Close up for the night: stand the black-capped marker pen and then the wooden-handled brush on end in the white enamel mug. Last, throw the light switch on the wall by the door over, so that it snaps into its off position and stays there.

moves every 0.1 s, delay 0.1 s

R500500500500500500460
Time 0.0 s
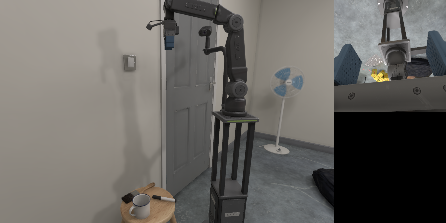C514 R501472493500600500491500600094

R499506499500500500460
R498516497499500499460
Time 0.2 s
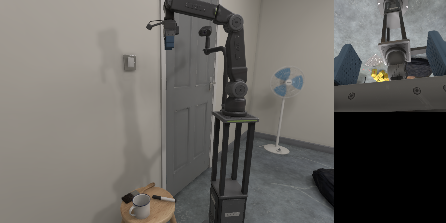C514 R501473492500600500491500600088

R497529495499500498462
R496541493499501498500
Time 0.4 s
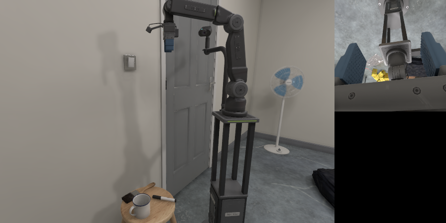C514 R501478491501600499491501600070

R496549492498501498500
R498553492498501497500
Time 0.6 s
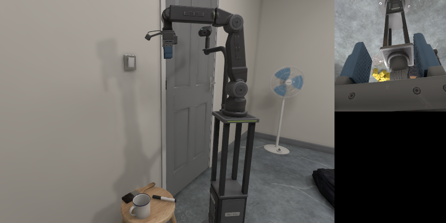C514 R500489490503600498492502600052

R499553492498501497500
R499553492498501497500
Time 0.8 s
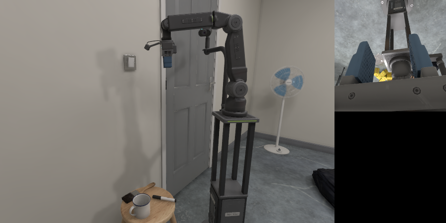C514 R499501488505600496493504600050

R499553492498502497500
R499553492498502498500
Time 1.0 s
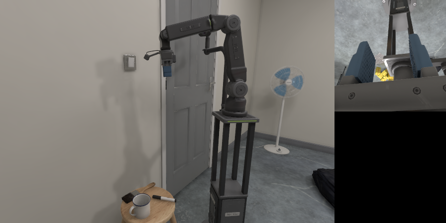C514 R499512486508600495494505600050

R499553492499502498500
R499553492499502497500
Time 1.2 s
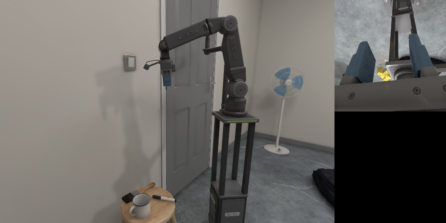C514 R499524484509599494496506600050

R498553492499502497500
R498553492499502497500
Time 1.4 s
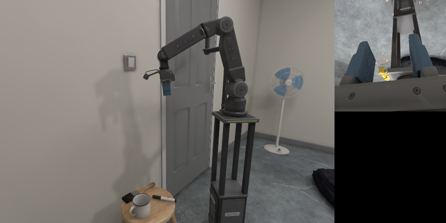C514 R499535483512599493497507600050

R498553492499502497500
R498553492499503498500
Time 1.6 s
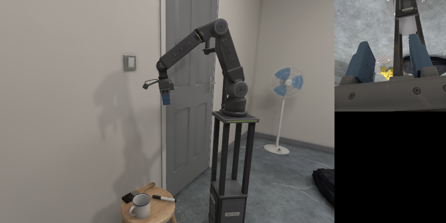C514 R498547481514599492499508600050

R499553492499503498500
R499553492499503497500
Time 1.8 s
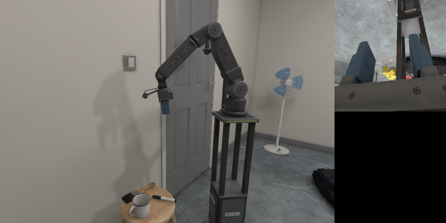C514 R498559479516598491501509600050

R498552492499503497500
R498552492500503498500
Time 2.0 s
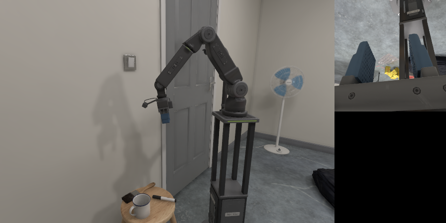C514 R498570477518598490504509600050

R498553492500503498500
R498553492500504497500
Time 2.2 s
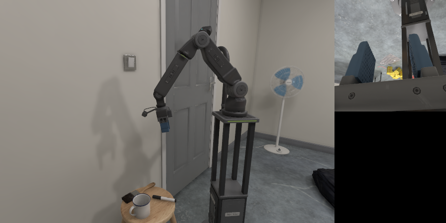C514 R497582476520598490506509599050

R498553492500504497500
R498553492501503498500
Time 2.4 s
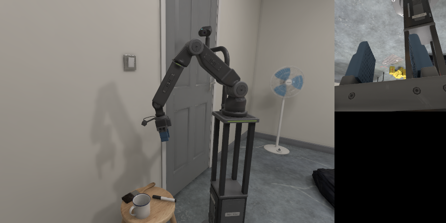C514 R497593474522597490510508599050

R498553492501503498500
R498553493501504498500
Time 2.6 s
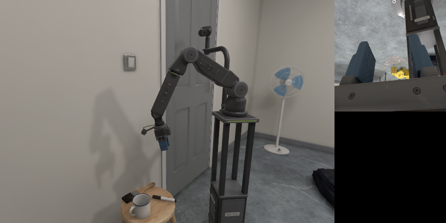C514 R496605472523597490512507599050

R497553493501504498500
R497552492501504497500
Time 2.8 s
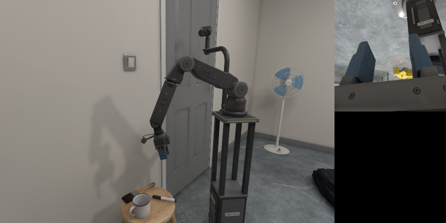C514 R496616471525596490515506599050

R497552492501504497500
R497553492502504498500
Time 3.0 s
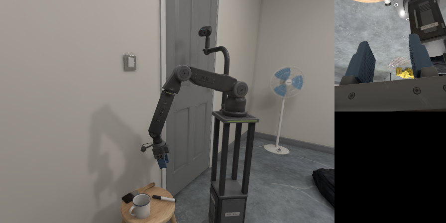C514 R495628469527596490518505598050

R498552493502504498500
R500551493502503498500
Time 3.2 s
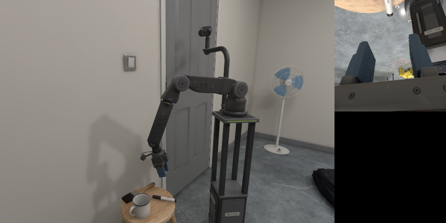C514 R495639467529595491521503598050

R501543495502503499500
R502532496
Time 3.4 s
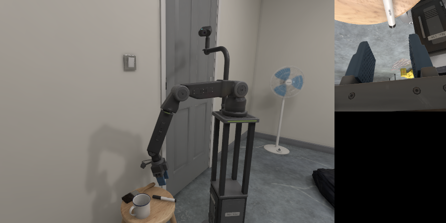C514 R495649466530595492523501597050

R501518498501501500500
R500507499
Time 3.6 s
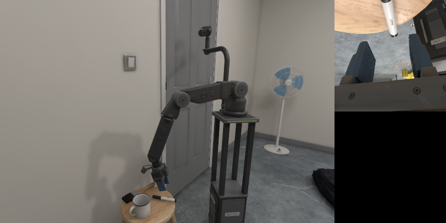C514 R496654466530595493524500597050

hold
R500500500
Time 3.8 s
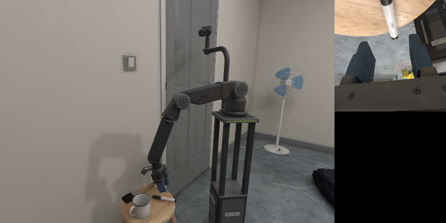C514 R495654465530595493524500597050

hold
R496504502500500502500
R489510504501500504500
R482518506502500507500
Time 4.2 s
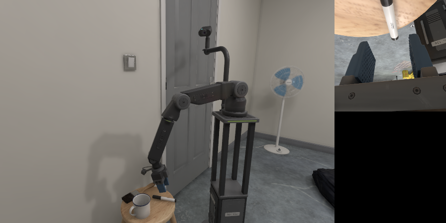C514 R494655466528596493524500597050

R476526507502501510500
R478528507502501509500
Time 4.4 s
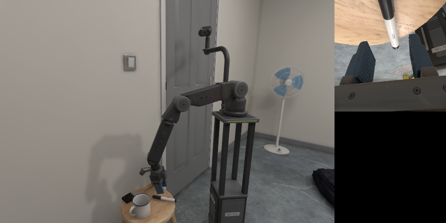C514 R490660467523597495524500597050

R485525505502500507500
R492520503
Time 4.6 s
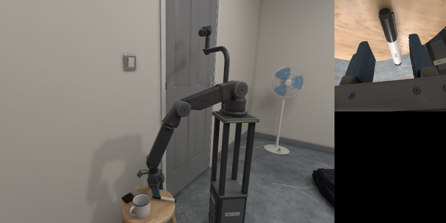C514 R485666469517598496525500597050

R496517501500500502500
R499512501
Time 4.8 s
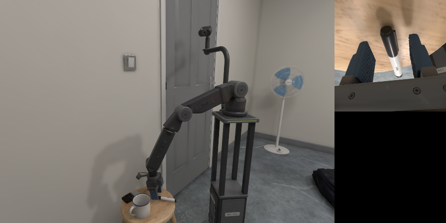C514 R484671469514599496525500597050

R500505500500500501500
hold
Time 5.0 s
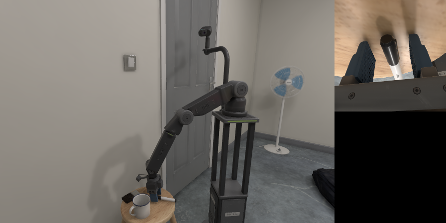C514 R484672469514599496525500597050

R500500500500500500460
R500500500500500500460
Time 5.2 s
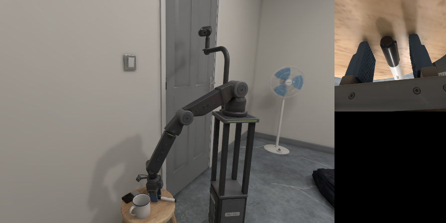C514 R484672469514599496525500597050

R500500500500500500460
R500500500500500500460
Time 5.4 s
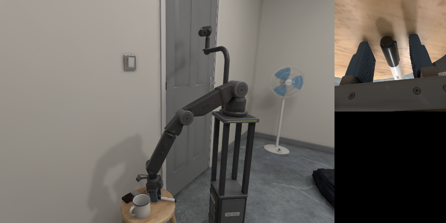C514 R484672469514599496525500597042

R500500500500500500462
hold
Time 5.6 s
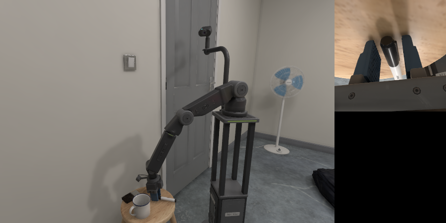C514 R484672469514599496525500597020

hold
hold
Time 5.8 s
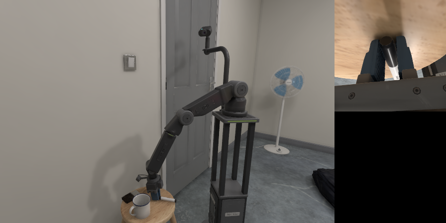C514 R484672469514599496525500597019

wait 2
R500493499500500501500
R498486496500500503500
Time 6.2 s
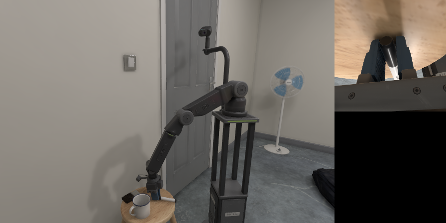C514 R484672469514599496525500597019

R494480491499499508500
R493477488498498513500
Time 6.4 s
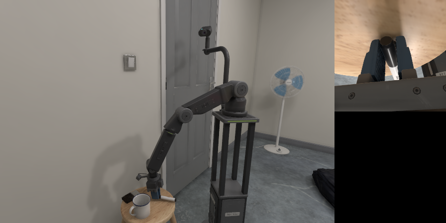C514 R483668468510599496524501597019

R492476486497498516500
R493477487497499517500
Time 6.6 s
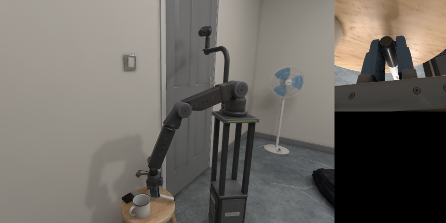C514 R482663465499600494522506597019

R494478488498499518500
R495477489499498519500
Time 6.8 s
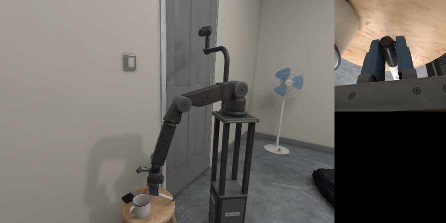C514 R480658462486599492521511597019

R495475490499498519500
R496474492499499518500
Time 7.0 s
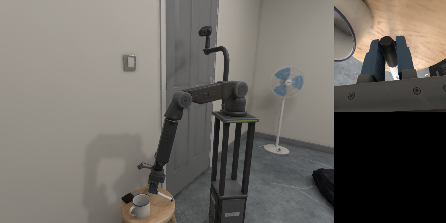C514 R479651460469595490517516597019

R496473492499498518500
R495473493499498519500
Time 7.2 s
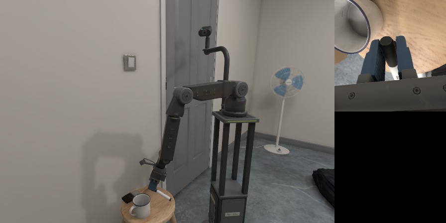C514 R478647458460591489514518597019

R493473493499498519500
R492473494500498519500
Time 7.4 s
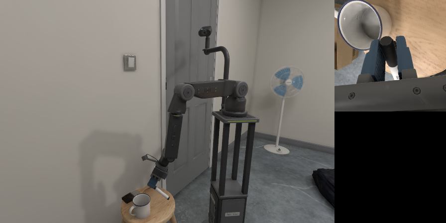C514 R477641457448584488510520597019

R491474494500498518500
R490476493501498518500
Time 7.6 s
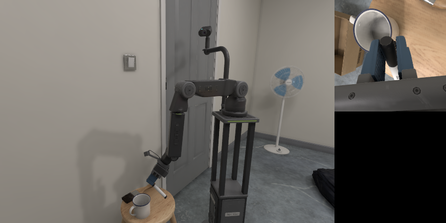C514 R476635455437576487505521598019

R488478493501498519500
R486480492501499519500
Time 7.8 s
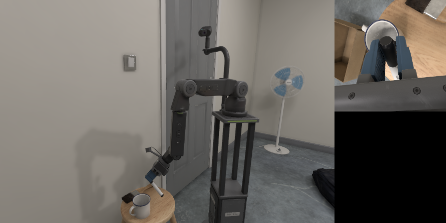C514 R473630454427567486501521598019

R484483492502499519500
R483485492502499519500
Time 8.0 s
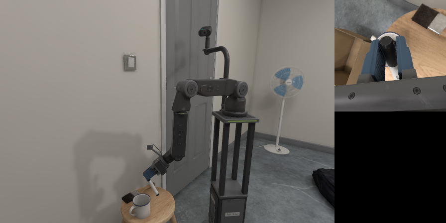C514 R470626452419556486497521598019

R482488492502500518500
R482491492502501517500
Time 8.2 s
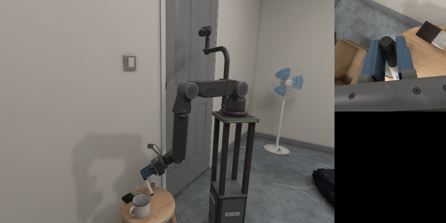C514 R465622450410542486493518598019

R485495493502501513500
R490498495502501509500
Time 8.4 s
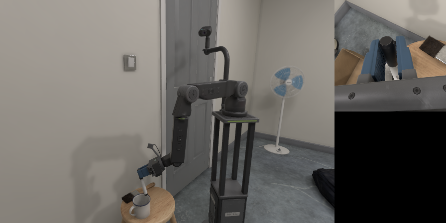C514 R463621449407534487493516598019

R495499498
R498499499
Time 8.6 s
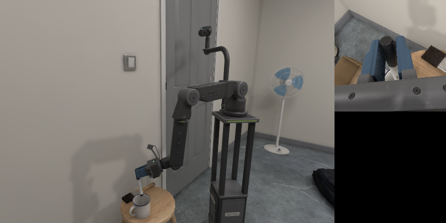C514 R461621448405529489493515599019

hold
hold
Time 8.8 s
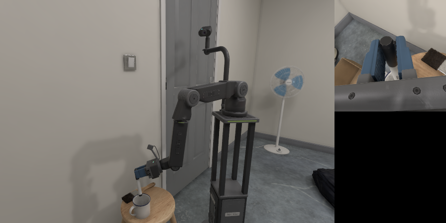C514 R461621448405529489493515599019

R499508500
R498517500
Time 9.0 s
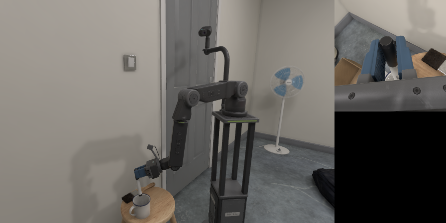C514 R460623448405529488493515599019

R498528501
R498534502499501500500
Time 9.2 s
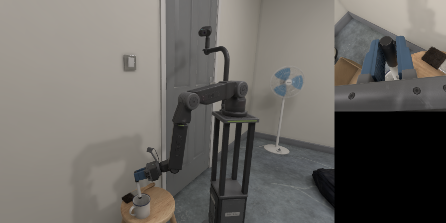C514 R460627448405529489493515599019

R499534503
R500530503
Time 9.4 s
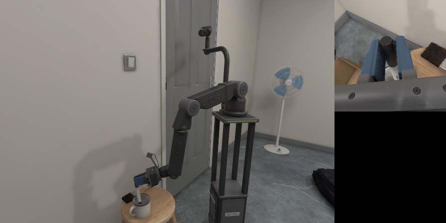C514 R459635448405528489493516599019

R500525502
R500519502
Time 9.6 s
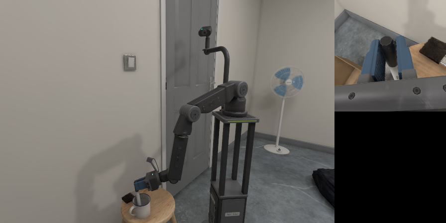C514 R459641449405528489493516599019

R500512501
R500506501500500500519
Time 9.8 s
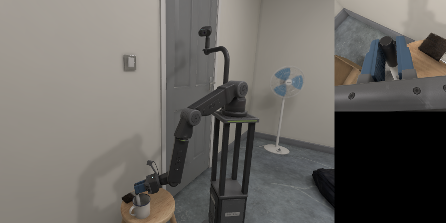C514 R459644449405529489493516599019

hold
hold
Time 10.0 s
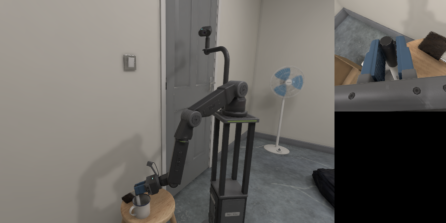C514 R459644449405528489493516599019

hold
hold
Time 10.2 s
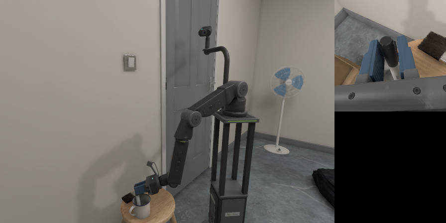C514 R459644449405529489493516599031

hold
hold
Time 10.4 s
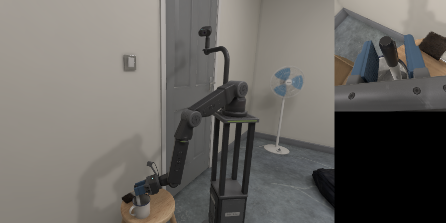C514 R459644449405529489493516599038

hold
R510499501
R520497503500499499524
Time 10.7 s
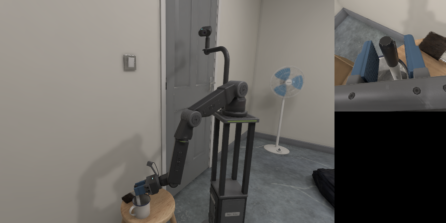C514 R461644450405529489493516599038

R525497508501497496500
R523499513502494493500
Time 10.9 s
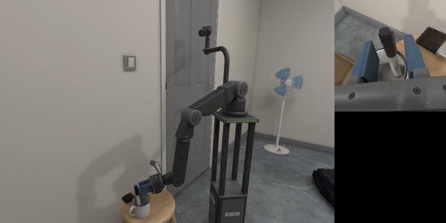C514 R466643451406531487492515599041

R516503519502490489500
R510507523503488487500
